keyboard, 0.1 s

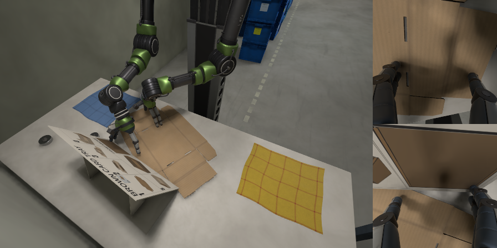R -295 657 450, -20 95 -26, -88 -6 46, 126, tips 0 -75 146, 12 74 146, -12 74 147. L -201 676 648, -1 100 -2, -61 1 79, 126, tips 0 76 146, 12 -74 146, -12 -75 147. Base. Camera 693, -1 76 66, 100 2 0

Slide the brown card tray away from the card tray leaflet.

R> s1 L> x8
